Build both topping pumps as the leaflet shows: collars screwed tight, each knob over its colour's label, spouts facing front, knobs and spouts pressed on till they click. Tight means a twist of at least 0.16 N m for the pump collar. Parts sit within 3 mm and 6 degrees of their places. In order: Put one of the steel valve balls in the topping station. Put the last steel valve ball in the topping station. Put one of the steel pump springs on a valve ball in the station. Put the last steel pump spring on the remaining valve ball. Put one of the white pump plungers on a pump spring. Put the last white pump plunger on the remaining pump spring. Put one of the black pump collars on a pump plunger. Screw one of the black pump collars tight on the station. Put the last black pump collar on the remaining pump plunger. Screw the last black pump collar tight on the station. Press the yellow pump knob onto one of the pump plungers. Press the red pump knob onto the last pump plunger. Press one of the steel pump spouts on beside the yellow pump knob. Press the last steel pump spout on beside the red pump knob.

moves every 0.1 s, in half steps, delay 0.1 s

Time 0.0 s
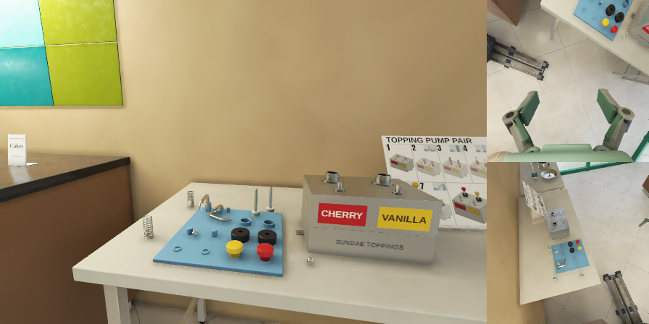C511 R444488283513595527593479529096e413442270

hold
R482502519502500503500
R455502550506498505500
R427504582512498509500
R408504604517496512500
R399506611521496514500
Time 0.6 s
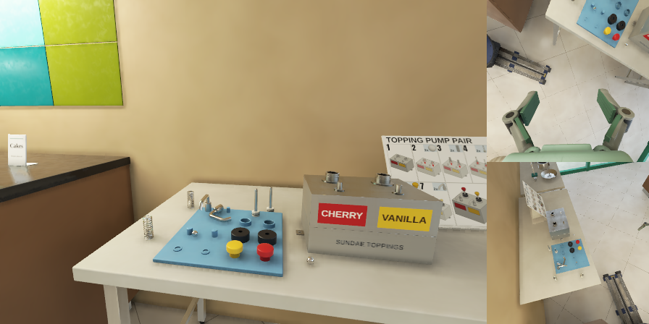C511 R437488291510595531594480529096e409442274

R397506615523496517500
R395506616523494517500
R397504615523494517500
R395504616526494518500
R397504615526496518500
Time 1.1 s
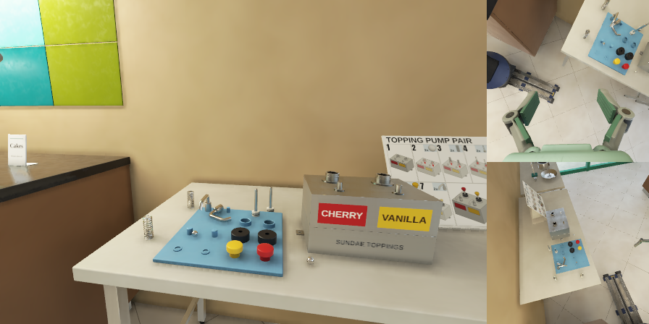C511 R417490314499589545594486530096e395446287

R395504616526496518500
R395506616525494519500
R394506615523494517500
R396506613523494517500
R396504613523496517500
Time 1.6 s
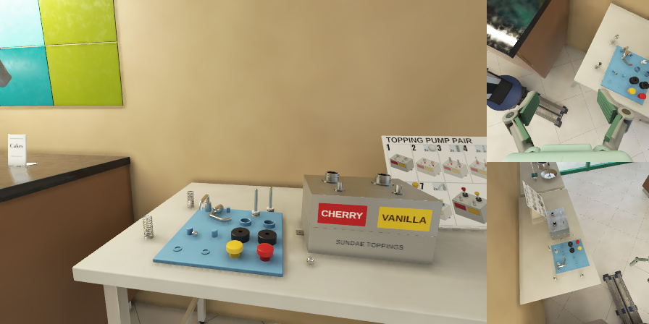C511 R396491336488580559595492531096e381452300

R397504615525496519500
R397504615526494518500
R397504615526494518500
R403504607522496516500
R417502592517496512500
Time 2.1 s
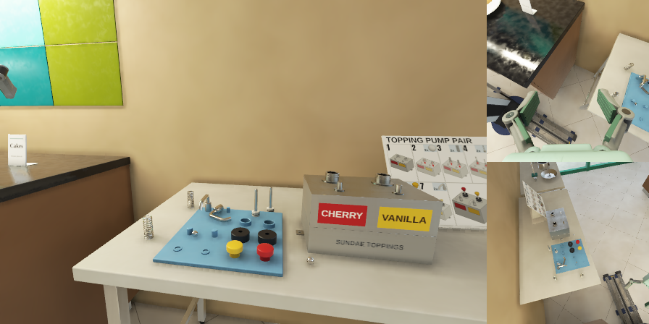C511 R376492359477568570594498533096e367460313

R439502565512498509500
R464502538
hold
R495500506
hold
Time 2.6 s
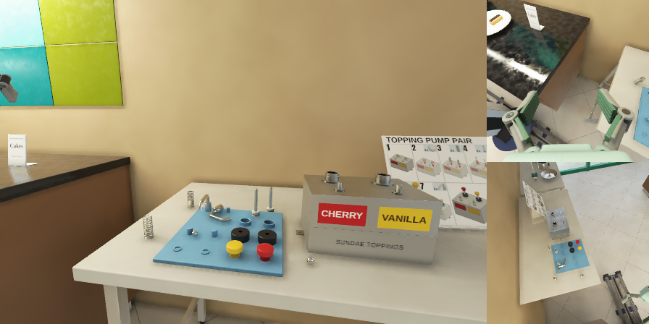C511 R366492369473562574594500534096e359464321

hold
R500500500
B502500500
B507500500
B514500500
B522500500
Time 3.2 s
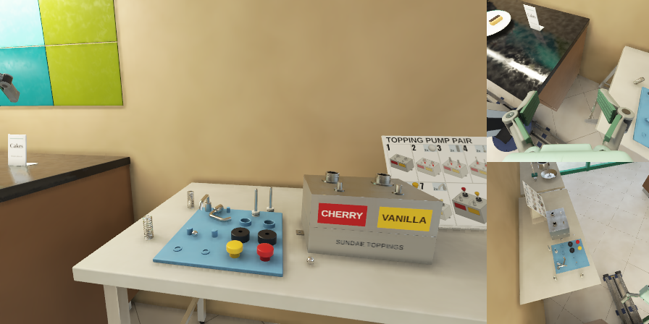C511 R368492369473562574594500534096e360464321

B529500500
B536500500
B542500500
B548500500
B553501501
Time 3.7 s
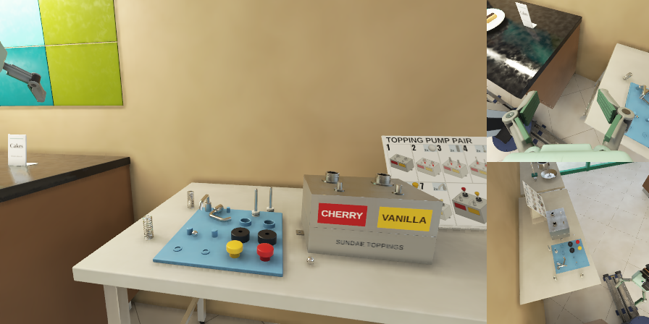C511 R386492366473562574594500534096e376464318

B558501501
B562500500
B566500500
B568500500
B570500500
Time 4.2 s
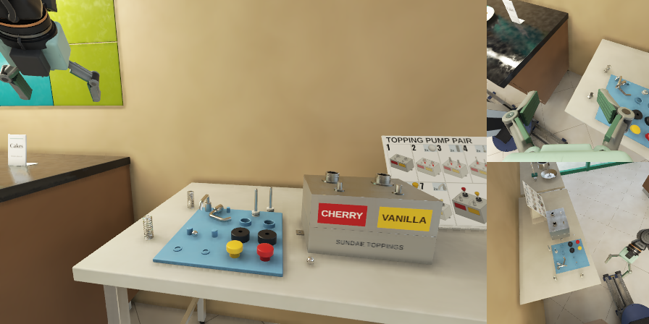C511 R419492361473562574594500534096e407464313

B572500500
B573500501
B573500501
B572500500
B571500500
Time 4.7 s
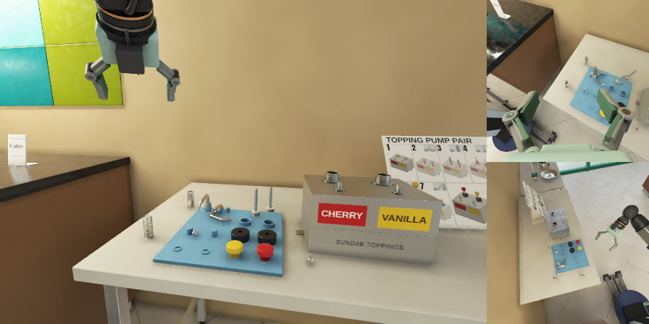C511 R457492354473562574594500535096e445464306

B568500500
B565500500
B561500500
B557500501
B553500501
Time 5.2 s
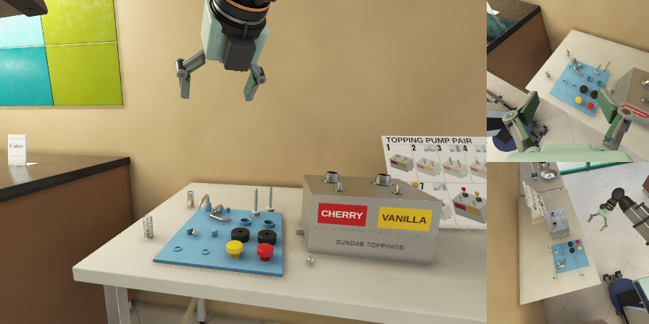C511 R492492348473562574594500535096e481464300

B547500500
B541500500
B535500500
B529500500
B521500500
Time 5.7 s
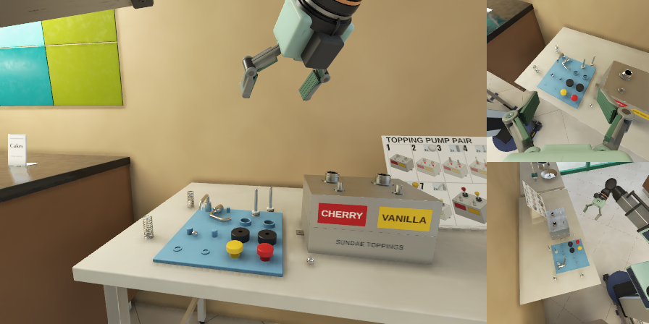C511 R514492344473562574594500535096e505464296

B514500500
hold
hold
hold
hold
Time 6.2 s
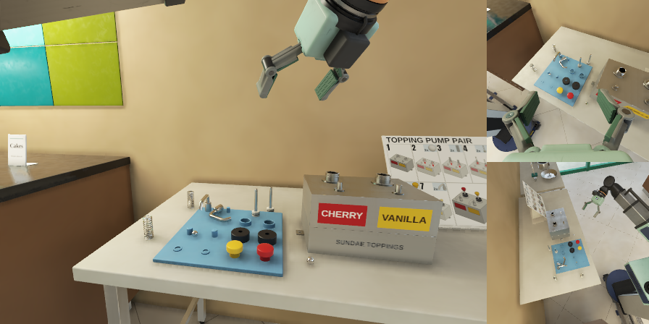C511 R519492343473562574594500535096e512464295

hold
hold
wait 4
R506536508500508500460
R515572516500518500460
R521604524500532500460
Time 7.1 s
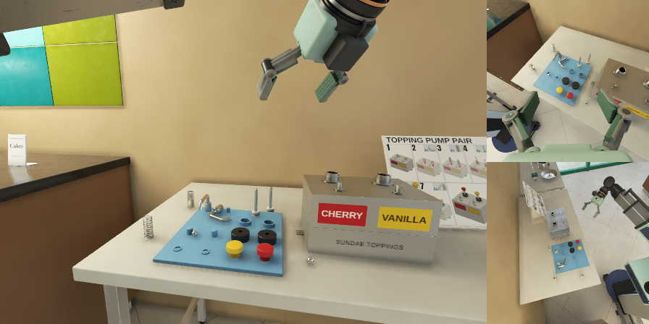C511 R519494344474562574594500533096e511465295

R525616526502542499460
R526620528502548499469
R528622526502550499500
R528624526502552499500
R528624526502552499500
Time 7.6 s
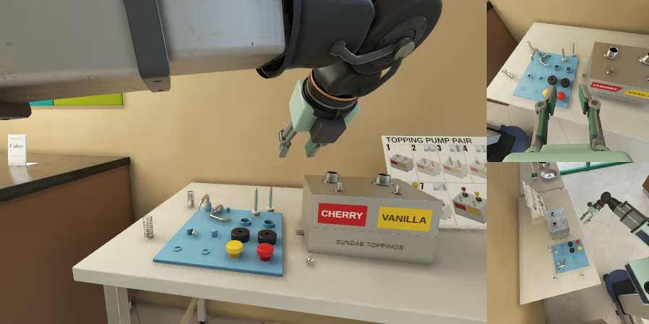C511 R524517349495561579600500506040e504483297

R527624525502554499500
R527624525502554499500
R527624525502554499500
R527622525502552499500
R527622525502552499500
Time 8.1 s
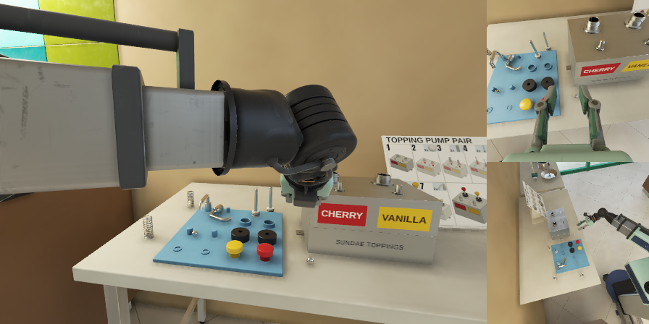C511 R530541355523559577596500471040e494504301

R528622524499550498500
R524614522500544500500
R520598520500536500500
R513568513
R506538508499512498500
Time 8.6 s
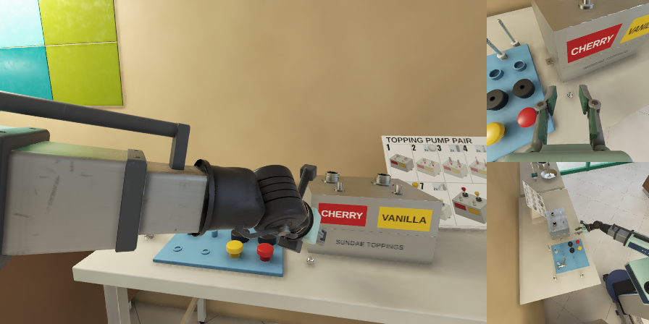C511 R535563359545559567583501444040e488523309

R502514503499506498500
hold
hold
hold
hold
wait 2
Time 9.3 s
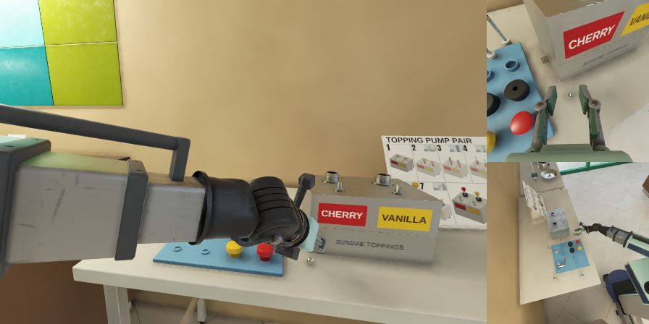C511 R535566360548559565581500441040e486527312

R505518504
R508534507
R510548510
R511550511
R510544510
R507536509
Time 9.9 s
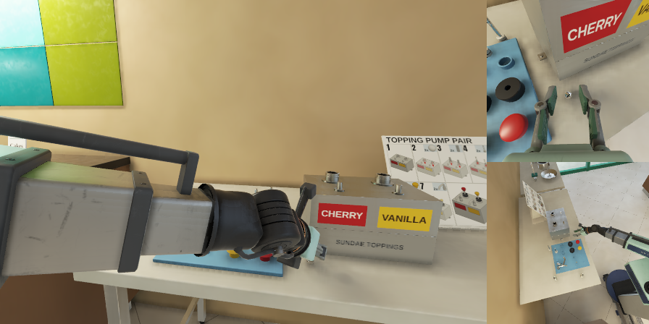C511 R537572361548559565581500441040e488532313

R505522506
R502512503
hold
R500502500500500500472
hold
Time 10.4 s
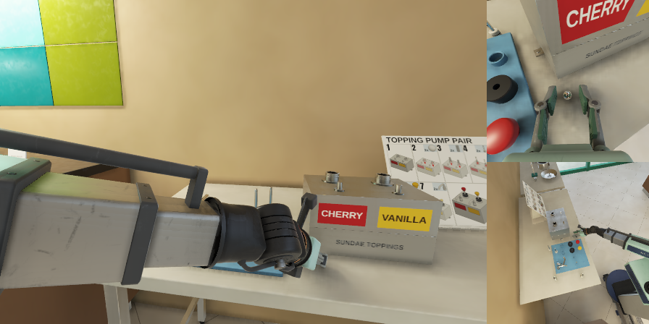C511 R538577362548559565581500441040e489536314

hold
hold
hold
hold
R500500500500500500495
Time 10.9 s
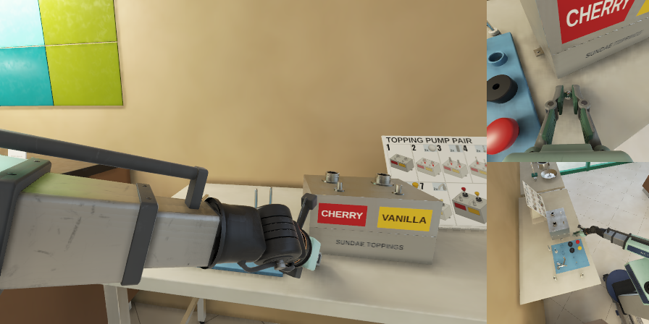C511 R538577362548559565581500441015e489536314

hold
hold
R500470500
R500436500
R500402500
